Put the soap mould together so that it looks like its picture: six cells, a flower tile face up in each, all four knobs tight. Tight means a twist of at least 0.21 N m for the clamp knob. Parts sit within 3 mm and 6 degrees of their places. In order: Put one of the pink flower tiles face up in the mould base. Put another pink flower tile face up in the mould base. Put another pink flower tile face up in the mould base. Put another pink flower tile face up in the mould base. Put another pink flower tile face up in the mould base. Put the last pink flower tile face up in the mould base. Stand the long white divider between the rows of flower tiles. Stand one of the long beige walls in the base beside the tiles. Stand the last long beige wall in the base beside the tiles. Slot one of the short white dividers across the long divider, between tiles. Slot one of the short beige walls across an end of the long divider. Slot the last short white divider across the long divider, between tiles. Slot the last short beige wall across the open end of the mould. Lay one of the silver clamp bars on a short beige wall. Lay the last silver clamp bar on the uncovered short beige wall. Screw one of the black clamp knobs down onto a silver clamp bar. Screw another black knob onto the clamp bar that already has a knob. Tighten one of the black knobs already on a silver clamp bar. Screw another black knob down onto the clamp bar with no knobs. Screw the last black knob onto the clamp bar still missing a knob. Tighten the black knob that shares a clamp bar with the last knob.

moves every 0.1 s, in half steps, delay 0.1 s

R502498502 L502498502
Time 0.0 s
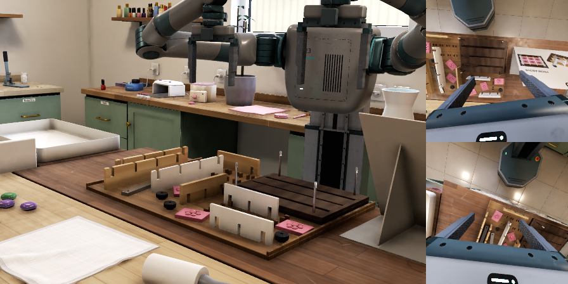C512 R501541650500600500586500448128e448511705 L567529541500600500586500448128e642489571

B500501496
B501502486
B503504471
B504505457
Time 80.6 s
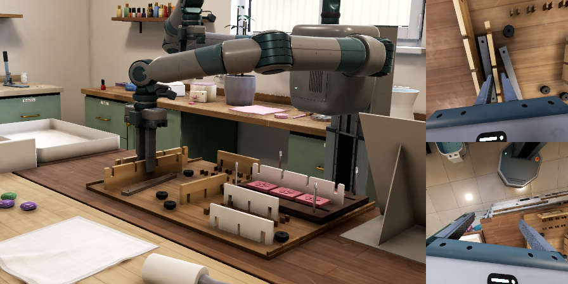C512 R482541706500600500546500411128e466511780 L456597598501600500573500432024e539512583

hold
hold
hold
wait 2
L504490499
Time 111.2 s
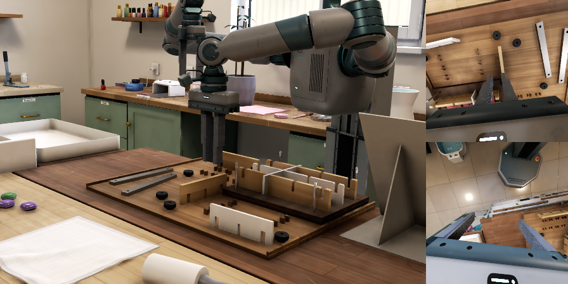C512 R482541706500600500546500411128e466511780 L498582559501600501428500569024e581495551

L466544495497498503500e460528514
L488530497
L498516500
L500508500
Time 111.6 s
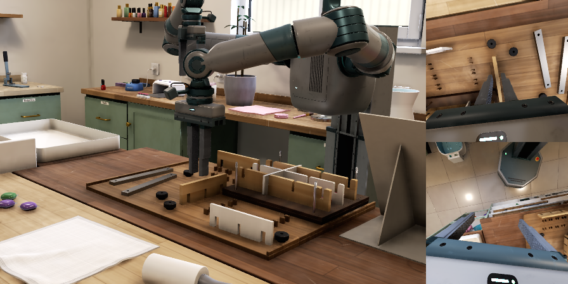C512 R482541706500600500546500411128e466511780 L494588558501600500427500568024e576498553

hold
L502500500500500500500
hold
hold
hold
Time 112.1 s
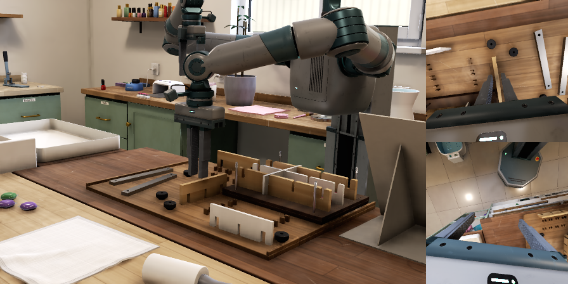C512 R482541706500600500546500411128e466511780 L494588558500600500427500568024e576499553

hold
hold
L504498499
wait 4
L502510500
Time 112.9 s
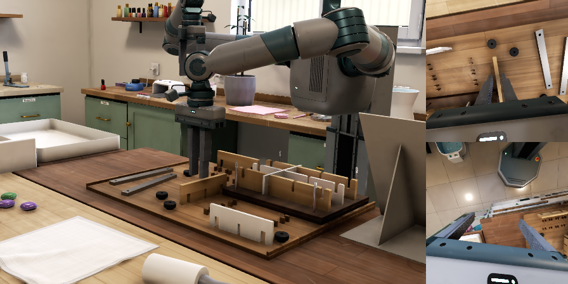C512 R482541706500600500546500411128e466511780 L494588558500600500427500568024e576499552

L502524500
L504540501
L504546501
L504540501
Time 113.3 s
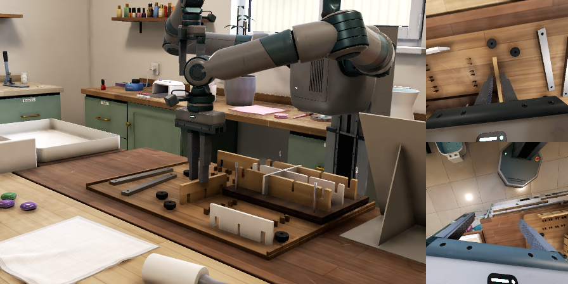C512 R482541706500600500546500411128e466511780 L494593558500600500427500568024e576501552

L502530502
L502516502
hold
hold
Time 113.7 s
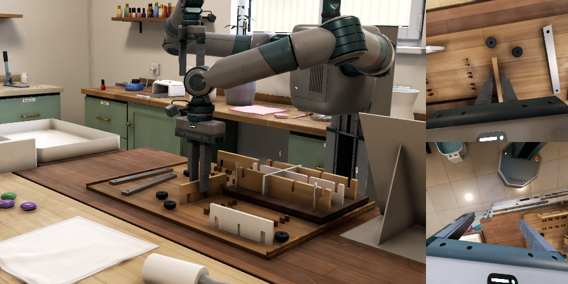C512 R482541706500600500546500411128e466511780 L494598558500600500427500568024e575504552

hold
L502498500500500500476
hold
hold
hold
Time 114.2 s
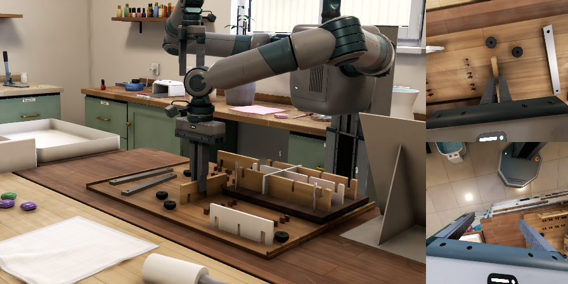C512 R482541706500600500546500411128e466511780 L494598558500600500427500568009e575504552

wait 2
L502494500
L502486500
L502474502
L503450503
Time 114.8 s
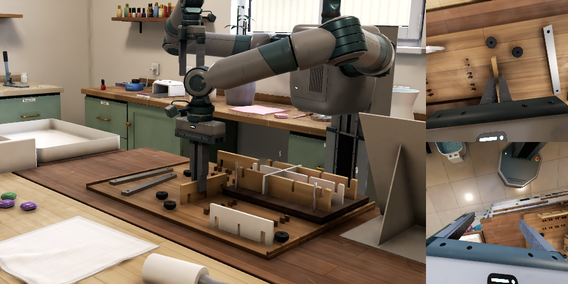C512 R482541706500600500546500411128e466511780 L494597558500600500427500568009e576503552

L509424506
L520392513
L536370522e538432496
L560372536e555430492
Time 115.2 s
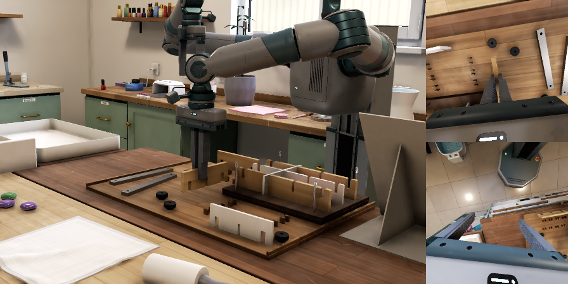C512 R482541706500600500546500411128e466511780 L495588558500600500427500568009e578499552

L584388547e573436485
L609422563e589456479
L627454573e595472476
L633488576e593490476
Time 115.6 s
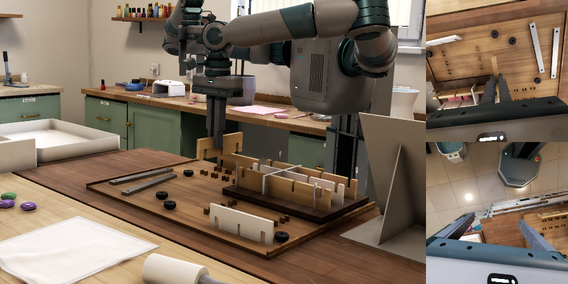C512 R482541706500600500546500411128e466511780 L508568566499600499427500568009e593487548

L627512573e583502477
L600536559e557516482
L571552542e534524485
L541554526e512526490
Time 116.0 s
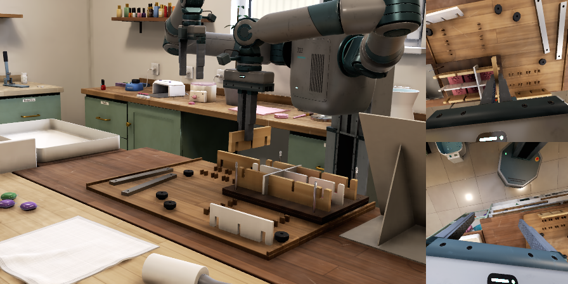C512 R483541706500600500546500411128e466511780 L526570576499600499427500568009e605488545

L521546515e501520494
L511530506
L505520503
hold
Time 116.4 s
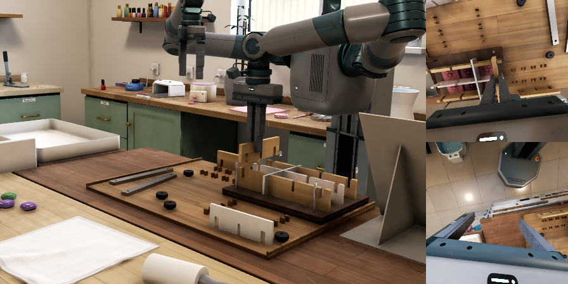C512 R482541706500600500546500411128e466511780 L530577578500600500427500568009e605490544

hold
hold
hold
hold
L502510502
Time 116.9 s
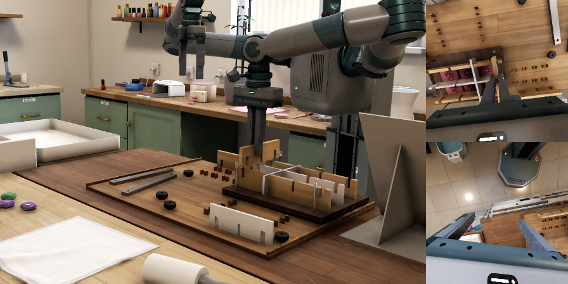C512 R482541706500600500546500411128e466511780 L530578579500600500427500568009e605491544

L501522504
L501534504
L502540502502500500500
L502538500
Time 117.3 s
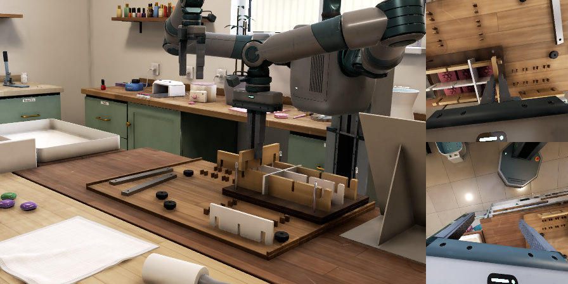C512 R482541706500600500546500411128e466511780 L530583579501600500427500568009e604493544

L502532500503500503500
L502526500505500505500
L502526502505500507500
L502522502505500507500
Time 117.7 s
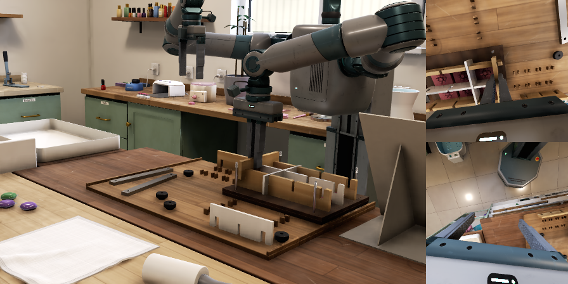C512 R482541706500600500546500411128e466511780 L530588579499600502427497568009e605496543

L502518502
L502512502
L502510502500500500500
L502508502497500495500
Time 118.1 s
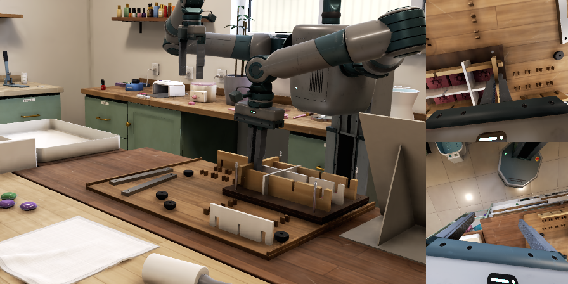C512 R482541706500600500546500411128e466511780 L530591579497600504427495568009e606498543

L502508500493500492500
L502508500
L502506500
L502504502
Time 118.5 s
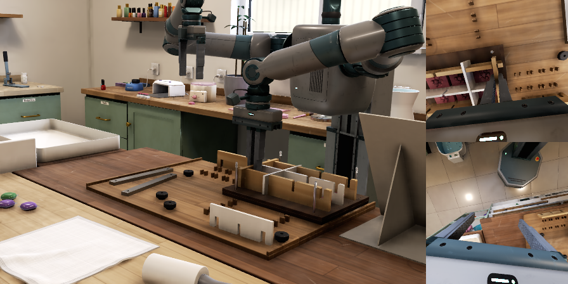C512 R482541706500600500546500411128e466511780 L530592579500600501427499569009e604498543

hold
hold
hold
hold
L502500500500500498514
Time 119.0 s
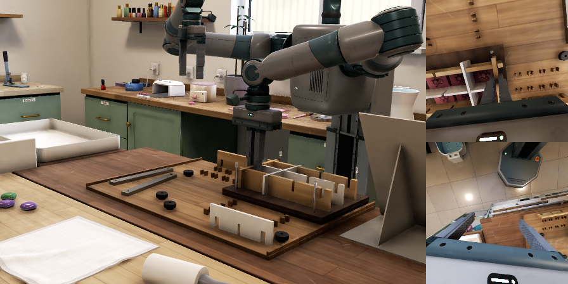C512 R482541706500600500546500411128e466511780 L530593579500600500427500568009e603498543

L502500500500500498511
hold
L502498502500500500500
hold
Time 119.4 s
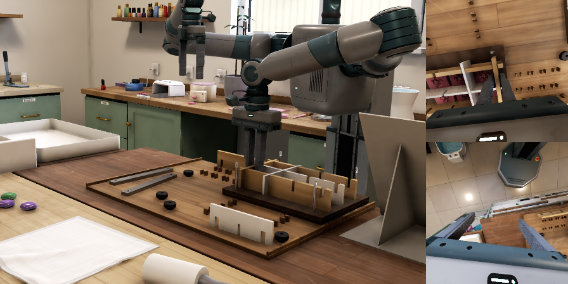C512 R482541706500600500546500411128e466511780 L530593579501600501427500569020e602498543

hold
L502490500e495490503
L502478500
L502458500
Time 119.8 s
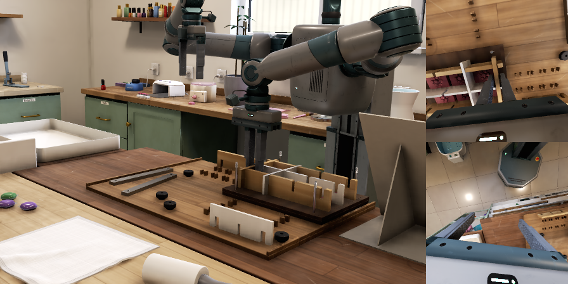C512 R482541706500600500546500411128e466511780 L530592579501600501427500569020e603497544

L502438500
L499428487500506500500
L494430464500514500500
L485444429500532500500
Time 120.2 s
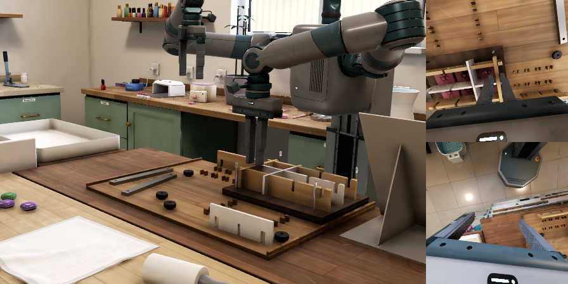C512 R482541706500600500546500411128e466511780 L530582577500600501429500570020e605493544

L476458394500552500500
L470474368500572500500
L468486356500588500500e497532493
L469494354498596502500
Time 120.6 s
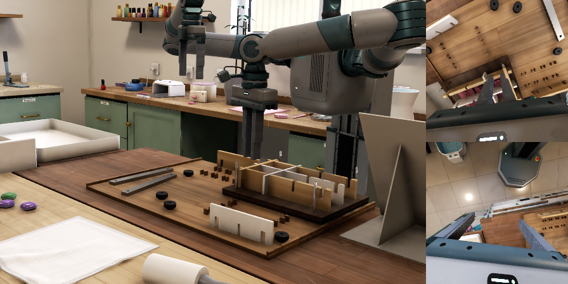C512 R482541706500600500546500411128e466511780 L525577559501600501456499590020e608495543

L470498356498602502500
L470500358498602502500
L467502360498602502500
L468508358498600502500
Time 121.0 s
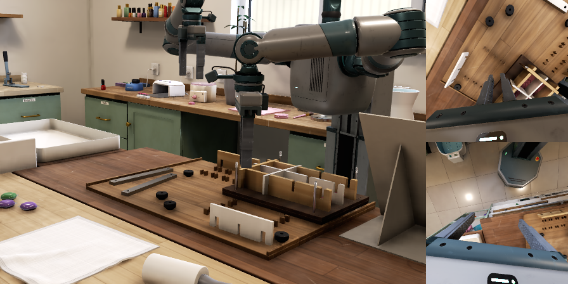C512 R483541706500600500546500411128e466511780 L520577536501600501509499600020e604499543

L468518356498596502500
L468528358498588502500
L472540377498570502500
L478548405498548502500
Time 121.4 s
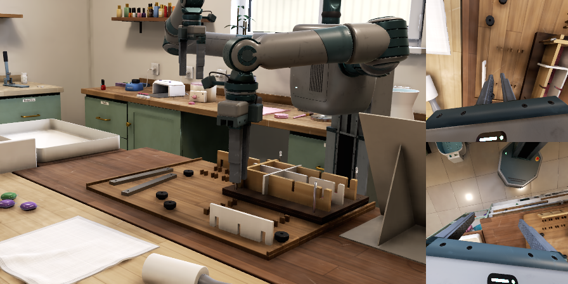C512 R482541706500600500546500411128e466511780 L515581514500600502555498583020e594505545

L487546440496528501500
L493536468
L497524487
hold
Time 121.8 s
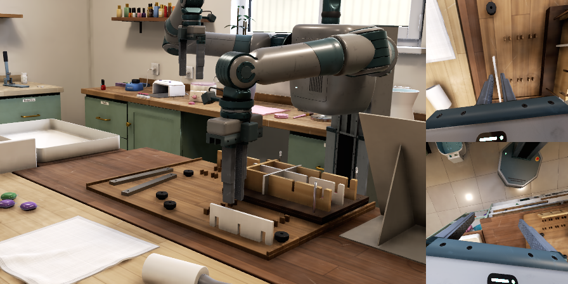C512 R482541706500600500546500411128e466511780 L513587506500600501565499576020e588509546

L500506500
hold
hold
hold
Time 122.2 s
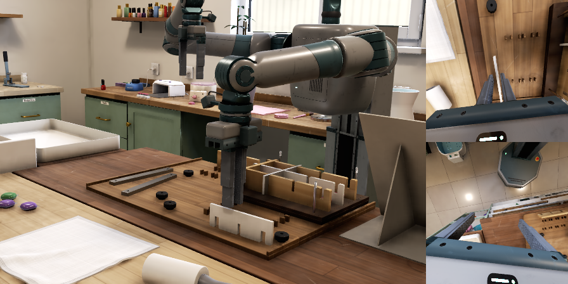C512 R482541706500600500546500411128e466511780 L513589505500600500565500576020e587510546

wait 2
L503508503
L503522503500498500500
L503538503
L503544503
